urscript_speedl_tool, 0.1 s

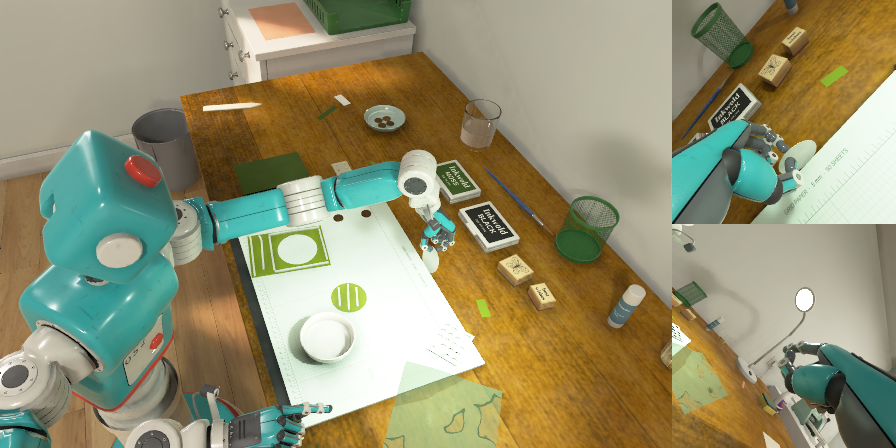R -33 607 241, 76 64 10, 64 -77 8, 0, tips 21 52 62, 19 73 80, 3 26 42, -7 25 39, -14 25 36. L 174 703 599, -24 92 -30, -91 -32 -26, 1, tips 11 -24 72, 12 -41 73, 4 -29 49, -7 -27 43, -14 -26 39. Camera 748, 0 73 69, 100 0 0

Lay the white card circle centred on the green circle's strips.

speedl(in_tool([0.000, 0.000, 0.000, 0.00, 0.00, 0.00]), a=5) # right
rq_move(255) # right
set_thumb([0.000, 0.000, 0.000]) # right
set_index([0.000, 0.000, 0.000]) # right
set_middle([0.000, 0.000, 0.000]) # right
set_ring([0.000, 0.000, 0.000]) # right
set_little([0.000, 0.000, 0.000]) # right
speedl(in_tool([-0.008, 0.007, 0.004, 0.00, 0.00, 0.00]), a=5) # left
rq_move(255) # left
set_thumb([0.000, -0.010, 0.001]) # left
set_index([-0.003, 0.027, 0.001]) # left
set_middle([0.000, 0.000, 0.000]) # left
set_ring([0.000, 0.000, 0.000]) # left
set_little([0.000, 0.000, 0.000]) # left
